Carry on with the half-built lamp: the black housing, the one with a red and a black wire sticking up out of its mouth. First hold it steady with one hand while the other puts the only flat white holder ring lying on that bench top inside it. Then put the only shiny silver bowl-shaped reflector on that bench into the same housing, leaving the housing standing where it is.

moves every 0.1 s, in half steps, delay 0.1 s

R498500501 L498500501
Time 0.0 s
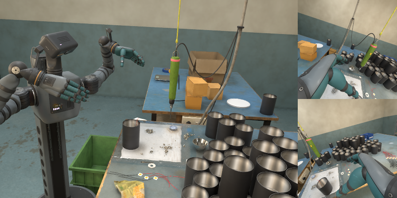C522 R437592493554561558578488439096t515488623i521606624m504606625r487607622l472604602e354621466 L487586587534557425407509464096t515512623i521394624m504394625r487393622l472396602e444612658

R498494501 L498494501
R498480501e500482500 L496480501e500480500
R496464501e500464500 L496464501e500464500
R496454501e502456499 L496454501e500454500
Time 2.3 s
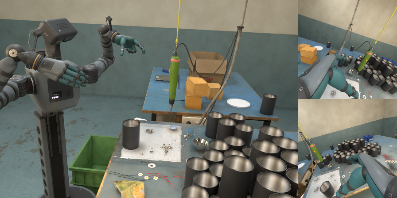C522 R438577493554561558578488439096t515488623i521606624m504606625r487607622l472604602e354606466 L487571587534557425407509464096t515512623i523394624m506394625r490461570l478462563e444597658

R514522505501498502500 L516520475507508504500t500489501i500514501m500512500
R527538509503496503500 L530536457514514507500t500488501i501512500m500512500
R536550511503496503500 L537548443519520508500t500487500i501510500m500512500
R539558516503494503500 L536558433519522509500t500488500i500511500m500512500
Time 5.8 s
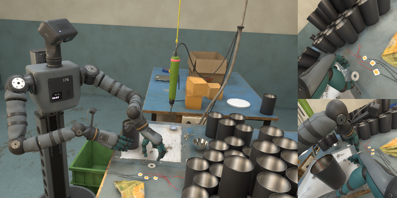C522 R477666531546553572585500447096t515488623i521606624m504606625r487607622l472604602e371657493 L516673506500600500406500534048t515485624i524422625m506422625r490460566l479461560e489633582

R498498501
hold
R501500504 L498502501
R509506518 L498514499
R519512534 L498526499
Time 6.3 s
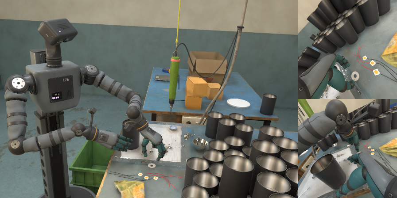C522 R478666531546553572585500447096t515488623i521606624m504606625r487607622l472604602e371657493 L516673506500600500406500534048t515485624i524422625m506422625r490460566l479461560e489633582

R527516547501500502500 L498532501501500502500
R530520552 L498530501
R527518547 L498526501
R520514538 L496522501
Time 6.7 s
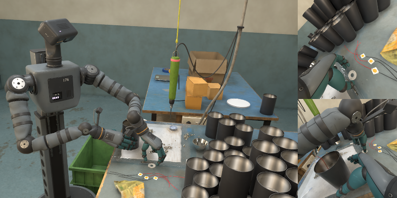C522 R484670541545553572585501447096t515488623i521606624m504606625r487607622l472604602e378660500 L516680506499600500406499534048t515485624i524422625m506422625r490460566l479461560e487635582

R513510527 L496514499
R509506518 L498508499
L498504501
R499500502
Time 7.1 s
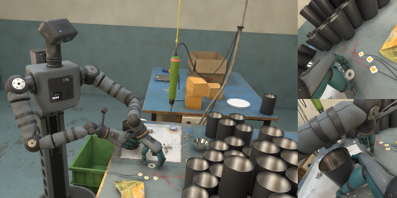C522 R488673547545553572585501447096t515488623i521606624m504606625r487607622l472604602e382661505 L516684505499600500406499534048t515485624i524422625m506422625r490460566l479461560e487636582

hold
R498498501
Rt500503501i500497501m500497500r500497500l500498501 Lt500496500i500503500m500503500
Rt500508501i500491501m500491500r500491500l500494503 Lt500494500i500505500m500505500
Rt500504501i500495501m500499500r500495500l500496502 L498502501
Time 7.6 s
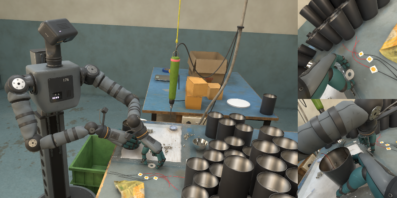C522 R488673547545553572585501447096t515490624i521604625m504604625r488604622l472603603e382661506 L516684506500600500406500534044t515483624i524423625m506423625r490460566l479461560e486637582

Rt500503501i500501500m500502500r500498500 Lt500496500i500505500m500505500
Rt500506502i500501501m500502501 L496502501500500500500t500497500i500505500m500505500
Rt500513502i500492501m500493500r500494500l500496502 Lt500497500i500505500m500505500
L496502501t500496500i500505500m500505500
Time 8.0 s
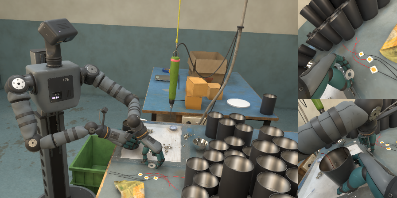C522 R488673548545553572585500447094t515494625i521603625m504603626r488600622l472600605e382661506 L516684505500600500406500534034t515478624i524429625m506430625r490460566l479461560e486637582

Rt500510501 Lt500496500i500505500m500505500
Lt500495500i500505500m500505500
Lt499500500i500505500m500499500
Li500505500m500499500
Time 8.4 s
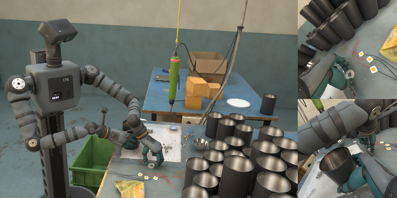C522 R488673547545553572585501447086t515497625i521599625m504598625r488596622l472596607e382661506 L516684505499600500406500534027t515477625i524435625m506434626r490460566l479461560e486637582

Li500505500
Lt500494499i499501499m500503499
Lt501489498i499502499m500505499r500500498l500500498
Lr500500497
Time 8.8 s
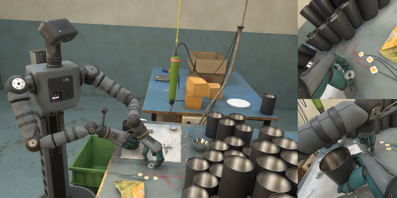C522 R488673547545553572585501447086t515497625i521598625m504598625r487596622l472596607e382661506 L516684505500600500406500534026t514477624i524437625m506434625r490460566l479461560e486637582

Lt501492499i500503499r500500497l501500497
L496500501t501494499r500500497
L496492501t501495499i500503499m500504499r500500497l501499498
L497480503t501494499r500500497l500500498
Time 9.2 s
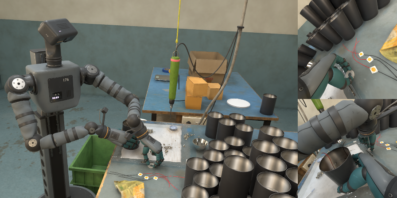C522 R488673547545553572585501447086t515497625i521598625m504598625r487596622l472596607e382661506 L516684506499600500406499534019t515471624i524439624m507435625r490460562l479461556e486637582

L493458506t501493498m499505498r500500497l500500498
L487442512498498499500t500492498i499502500l500500498e512478507
L480428526498494499500r500499498l500499498e517470516
L474420544500490500500m500505498r500499498l500499498e516472521
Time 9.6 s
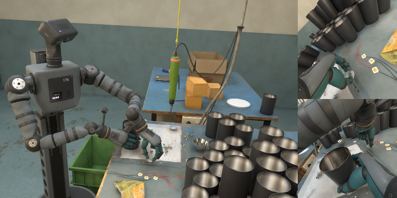C522 R488673547545553572585501447086t515497625i521598625m504598625r487596622l472596607e382661506 L514674508500600499405501533019t515471624i523440625m506435625r490460559l479460554e488634583

L469416554502488501500
L468416558502488501500
L466416559500490500500r500499499l500499499
L462418562499490498500e513460527
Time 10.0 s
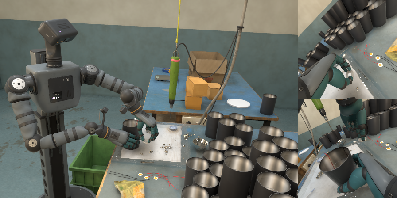C522 R488673547545553572585501447086t515497625i521598625m504598625r487596622l472596607e382661506 L508656519500600499403501525019t515471624i523440625m506435625r490459557l478460552e491628589

L455426566499490498500e515446535
L450444571499490498500r499499499e514434544
L448472578502488499500e507434552
L449498580505486503500e503446557
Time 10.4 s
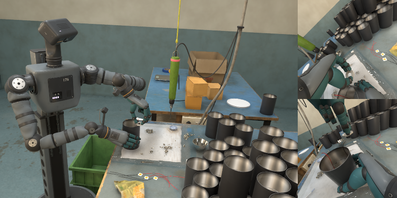C522 R488673547545553572585501447086t515497625i521598625m504598625r487596622l472596607e382661506 L498642534503600498402504517019t515471624i523440625m506435625r490458556l478459551e494617598

L454516570503488505500e495466551
Re500502506 L463526555502490506500e492486541
L477538531e492500523
L492542508502498501500
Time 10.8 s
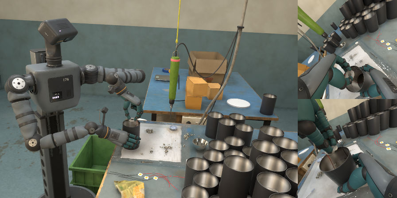C522 R488673547545553572584501447086t515497625i521598625m504598625r487596622l472596607e382661506 L490646548501600499400501509019t515471624i523440625m506435625r490458556l478459551e494609609

L496534501
L496524499
hold
L498502501
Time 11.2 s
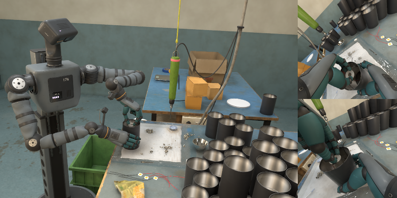C522 R488673547545553572585501447086t515497625i521598625m504598625r487596622l472596607e382661507 L489653549500600501400500509019t515471624i523440625m506435625r490458556l478459551e493611610

hold
hold
Li500502499r500499500
Lt501497499i500498500m500501499r500500502l500500501
Lt500503500i500492500m500496499r500502506l500501503
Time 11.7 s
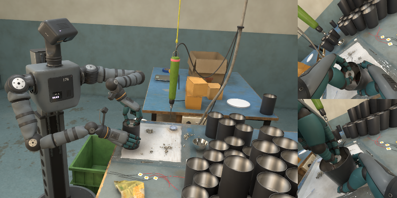C522 R488673547545553572584501447086t515497625i521598625m504598625r487596622l472596607e382661507 L489653549500600500400500509019t515471624i523440625m506435625r490457556l478459551e493611611

Lt500507501i500488501m500493500r501503506l501502505
Lt500508501m500492501r500501507
Lm501492501
Rt498507501 Lt500502500m501493501r500500502l500500502
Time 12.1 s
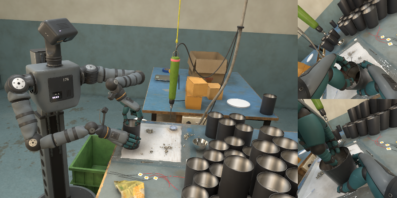C522 R488673548545553572584501447086t516497625i521599625m504598625r487596622l472596607e382661507 L489653549500600500400500509033t515478625i523429626m506431625r490460564l479461556e493611611

Lm501493501r500500501
Lm500494501r500500501l500500502
hold
hold
Rt497507501 Lm500496501l501500501
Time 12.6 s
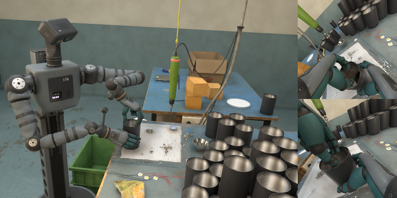C522 R488673547545553572584501446086t516497625i521599625m504599625r487596622l472596607e382661507 L489653549501600500400501509036t515479624i523428626m506427625r490460566l478461559e493611610

L498496501
L498482501
Rt497508501i500493502m500497501l500499501 L502468501499498502500m500497501
L519460509497496505500m500501500
L540460518494492508500m500503500
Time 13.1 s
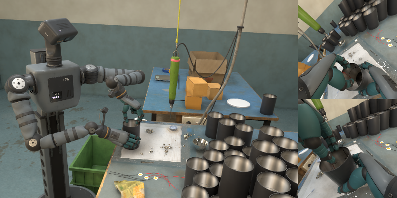C522 R488673547545553572585501447087t514497625i521598625m504598625r487596622l472596607e382661507 L490649549500600500400500508038t515479624i523428626m507423626r490460566l479461559e493610611

L567474534488488511500m500504500
Rt500509501i500494501 L588486545482484511500
L595488554479482508500
L591486557479484506500
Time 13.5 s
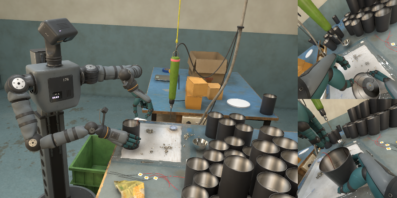C522 R488673547545553572584501447087t514496625i521598626m504598626r487595622l472593608e382661507 L504643555492599491400492499036t515479624i523428626m506427626r490460566l479461559e487605626

L589484557480486501500
L588486558481486499500e464488545
L589492555479486499500e476496527
L594500550479486499500e487502514
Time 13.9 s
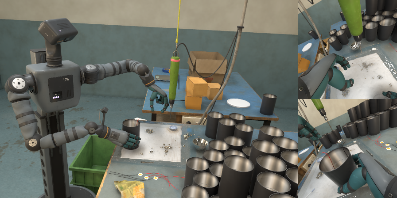C522 R488673548545553572585501447086t514496625i521598626m504598626r487595622l472593608e382661507 L525640567491596475401488490036t515479624i523428626m506428626r490460566l479461559e478601639

L596512535481486499500
L595526516482488501500
L591540493482490501500
Rt501509502i500495501 L586548473482492496500
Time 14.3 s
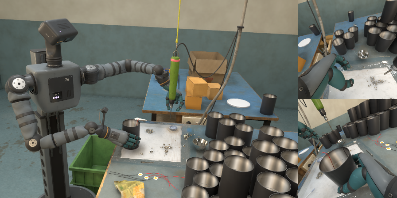C522 R488673548545553572584501447086t514496625i521598626m504598626r487595622l472593608e382662506 L547643575493591459403485482036t515479624i523428626m506428626r490460566l479461559e478602638

L580548458485496491500
L575546445487498489500
L567546433490498486500
L557546425492500484500
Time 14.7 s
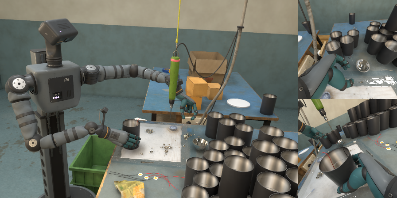C522 R488673547545553572584500447087t515496625i521598626m504598626r487595622l472593608e382662506 L566653567499586448403487481036t515479624i523428626m506428626r490460566l479461559e487607626

L542544425493502483500
L527542431496502485500
L514538443497502490500e514522436
L505530455498500494500
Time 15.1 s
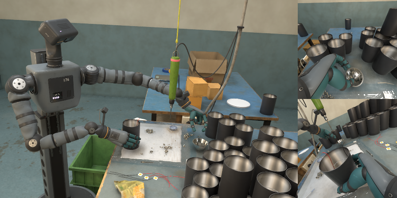C522 R488673547545553572584500447087t515496625i521598626m504598626r487595622l472593608e382662506 L578662552508583444402497482036t515479624i523428626m506428626r490460566l479461559e493614610

L497514474
L494506491
hold
hold
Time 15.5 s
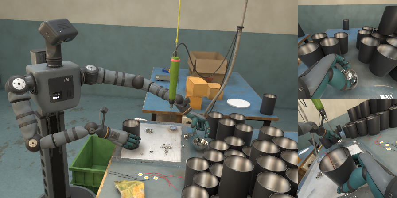C522 R488673547545553572584500447087t515496625i521598626m504598626r487595622l472593608e382662507 L579666546510582443402499482036t515479624i523428626m506428626r490460566l479461559e494616605

hold
hold
L494498500
L492498500
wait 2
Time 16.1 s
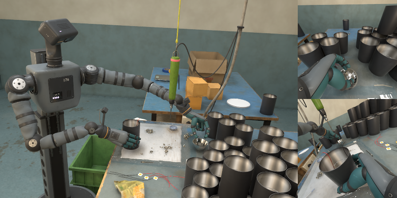C522 R488673547545553572585500447087t515496625i521598626m504598626r487595622l472593608e382662507 L579666546510582444402499482036t515479624i523428626m506428626r490460566l479461559e494616605

hold
Li500499500m500500499
Lt500504501i500494501m499504497
Lt500515502i497483502m499518485
Lt500525500i494474499m499528466
Lt500527498i493475497m500522458
Lt500519497m501507471
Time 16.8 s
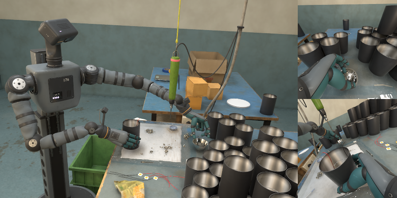C522 R488673547545553572585500447087t515496625i521598626m504598626r487595622l472593608e382662507 L579666546510582444402499482049t515493626i521410627m505448608r490460566l479461559e494616605

Li497493498m501502487
Lm501501494
Lm500500495
L496500499t500497501i500503501
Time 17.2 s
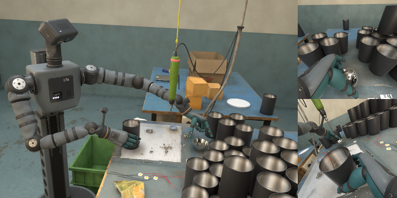C522 R488673547545553572585500447087t515496625i521598626m504598626r487595622l472593608e382662507 L579666546510582444402499482071t515512623i515394624m506457578r490460566l479461559e494616605

L496512501t500493502
L497526503499502498500t500489503i500508502m500500497r500500498l500500498
L497532503t500498501i500503501m500501500r500500499l500501500
L496530501t500503499i500499500m500500501r500500501l500500501
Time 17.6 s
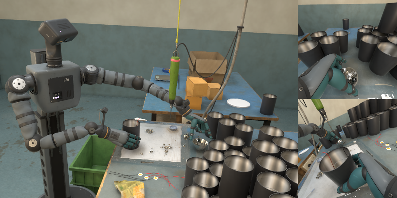C522 R488673547545553572585500447087t515496625i521598626m504598626r487595622l472593608e382662507 L579670546510582443401500483063t515506625i515399625m506456573r490460566l479461559e493618604

L496522501r500500501
L494514502
L494504500
Rt501510501i499495501r500498500
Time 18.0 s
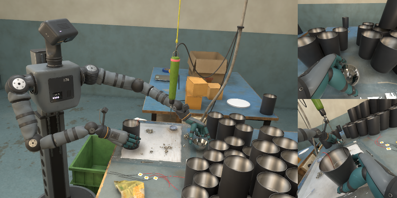C522 R488673547545553572585500447087t515496625i521598626m504598626r487595622l472593608e382662507 L579675546510582443401500483066t515508624i515398625m506456574r490460566l479461560e493620602

hold
hold
Lt500495500i500503500
Lt500489500i500509500
Lt500487500i500510500
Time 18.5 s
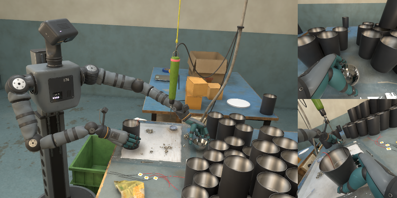C522 R488673547545553572585500447086t515497625i521598626m504598626r487595622l472593608e382662507 L579676546510582443401500483062t515505624i515401626m506456574r490460566l479461560e493620602

Lt500489500i500508499
Lt500498500i500498500
Lt500495501i500503501m500500499r500500499l500500499
Lt500494501i500507502m500500497r500500497l500500497
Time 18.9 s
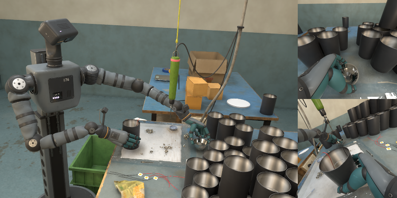C522 R488673547545553572585500447086t515497625i521598626m504598626r487595622l472593608e382662507 L579676546510582443401500483051t515497624i515405625m506456574r490460566l479461560e493620602

Lt500493501i500509501l501500497
Lm500500497r500500497
Lm500500497r500500497l501499498
Lt500492500i500506500m500500497l500500498
L494496502m500500497r500500497l500500498
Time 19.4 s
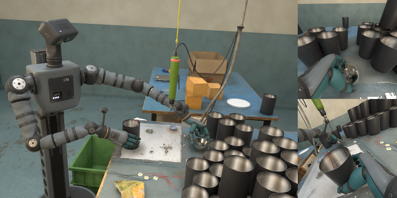C522 R488673547545553572585500447086t515497625i521598626m504598626r487595622l472593608e382662507 L579676546510582443401500483050t515497625i515408626m506456570r490460562l479460556e493620602

L494486502m500500497r500500497l500500498
L493474504
L489464520501500504500t501493500m500500497r500499498l500499498
L480456541500500508500
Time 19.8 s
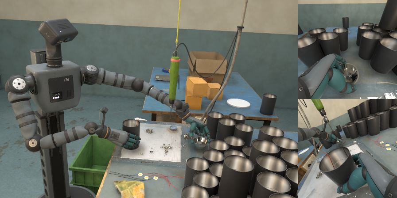C522 R488673547545553572585500447086t515496625i521598626m504598626r487595622l472593608e382662507 L579673546510582443401500483049t515496625i515407625m506456566r490460559l479460554e493619604

L465448557499502513500
L450444563500504516500r500498499
L437440560500508516500
L427440552499510513500
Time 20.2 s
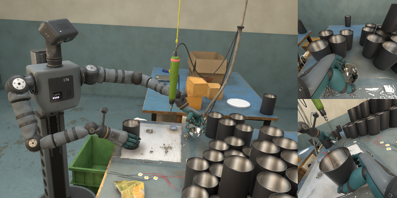C522 R488673547545553572585500447086t515497625i521598626m504598626r487595622l472593608e382662506 L572663558502582443402491484049t515496624i515407625m506456564r490459558l478459552e490612618

L420440542498512509500
L414440533498516507500
L410440520497520503500
L407442508495522497500
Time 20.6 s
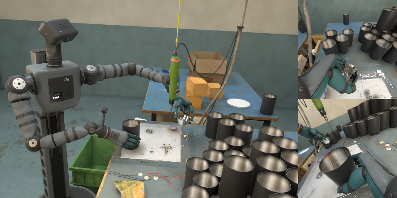C522 R488673547545553572585500447086t515497625i521598626m504598626r487595622l472593608e382662506 L555650567492582443402484492049t515496624i515407625m506456564r490458557l478459552e481604635

L404446496496522493500e451480548
L401450487495524489500
L401460476496526486500t499493500i501507501
L399470471496528486500
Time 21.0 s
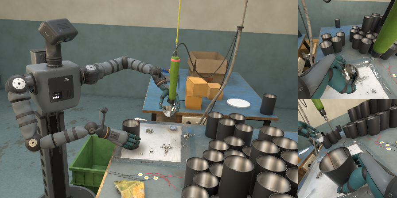C522 R488673547545553572585500447086t515496625i521598626m504598626r487595622l472593608e382661506 L534638567487581443401490509049t515496624i515407625m506456564r490458557l478459552e469598646

L399482462497528488500
L400494456497528490500
L400506452498526494500
L403514453499526498500
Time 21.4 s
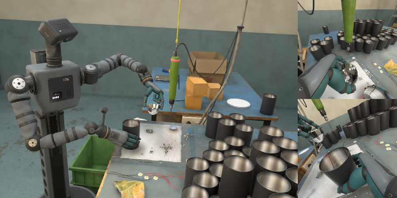C522 R488673547545553572585500447086t515496625i521598626m504598626r487595622l472593608e382661506 L513634559483581444404500529049t514496624i516407626m506456564r490458557l478459552e462595651

L408518458500524500500e507506496
L419522466502522499500e513508493
L440530475502516501500t501494501e516508492
L461538484501510502500
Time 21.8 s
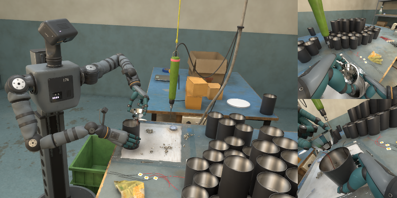C522 R488673547545553572585500447086t515496625i521598626m504598626r487595622l472593608e382662506 L493638551475582449411501545049t514496624i516407626m506456564r490458557l478459552e463596650

L480542493
L494540500500502500500
L496532501
L496520501
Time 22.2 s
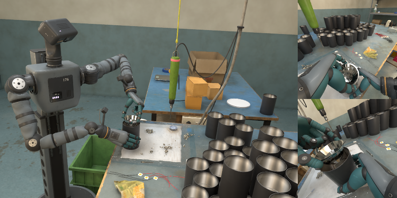C522 R488673547545553572585500447086t515496625i521598626m504598626r487595622l472593608e382661507 L488647548472582450413500549050t515497625i516408626m506456564r490458557l478459552e465596649

L496508501
L498502501
hold
hold
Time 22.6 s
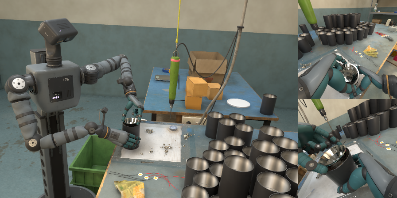C522 R488673547545553572584500447086t515496625i521598626m504598626r487595622l472593608e382661507 L488650549472582450413500549050t515497625i516408626m506456564r490458557l478459552e466597649

hold
hold
Ri501495501r500498501 L500498500t501493500i499506501
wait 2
Rt500509501r500499500
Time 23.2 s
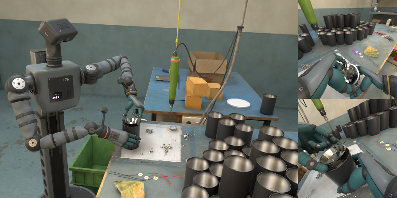C522 R488673547545553572584500447086t515496625i521598626m504598626r487595622l472593608e382661507 L488650549472582450413500549050t515496625i515407626m506456564r490458557l478459552e466597649

Rt500504501i500498501m500499500l500501500 Lt500497500i500503500
Rt500499500i499500500m500501500r500501500 Lt499500500i501500500
Ri500501500 Lt500501500i500499500
Rt500499500i500501500m500502500r500502500l500501499 Lt500502500i500498500
Rt500498500i500502500m500503500r500503500l500502499 Lt501502500i500498500
Rt500497500i500503500m500504500r500504500l500503499 Lt500503500i500497500
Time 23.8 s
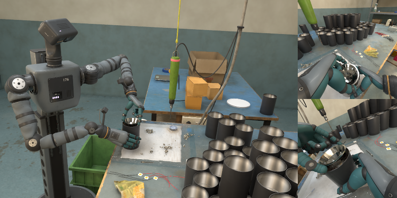C522 R488673547545553572585500447091t515494624i521601626m504599626r487596622l472594607e382661507 L488650549472582450413500549053t515498624i515405626m506456564r490458557l478459552e466597649

Rt501494499i500504499m500505500r500508500l500506497 L498500501t500511500i500492499m500501504r500501502l500500502
Rt501495499i500504499m500505500r500508500l500509496 Lt499513499i500492499m500500506r500503504
Rt501496499m500503500 Lt500509498i500494498m500500506r500502506l500501505
Rt500499500i500502499m500502499 Lm500500506
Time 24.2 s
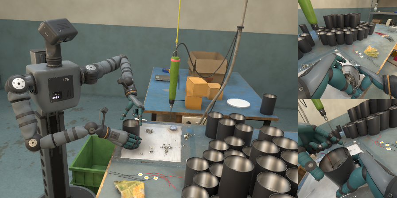C522 R488673547545553572585500447096t515487623i521605624m504605626r487605622l472601604e382661506 L488650549472582450413500549069t515510624i515396624m506457569r490460560l478459554e466597649

Ri500501500r500501499 Lr500499503l500500503
Lr500500502l500500502
Lr500500502
Ll501501502
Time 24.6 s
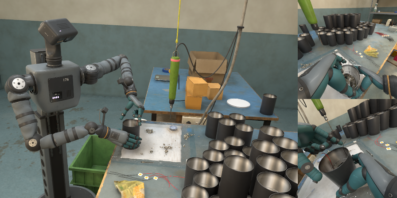C522 R488673547545553572585500447096t515487623i521606624m504607625r487607621l472603603e382661507 L488650549472582450413500549069t515512623i515399625m506457574r490460565l478460559e466597649

hold
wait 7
R495498495 L498490499
R489494488 L498478499
R484488477 L501462502
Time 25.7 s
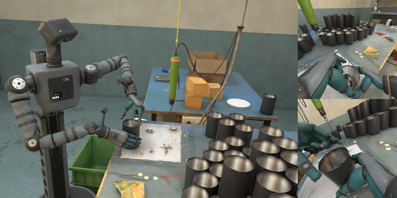C522 R487673547545553572585501447096t515487623i521606624m504607625r487607621l472603603e382661506 L488649548472582450413500549069t515512623i515399625m506457574r490460566l479461560e466597649

R477484467 L507446502
R469478454 L526442506
R464470443499500498500 L552448509
R462464444 L563460510
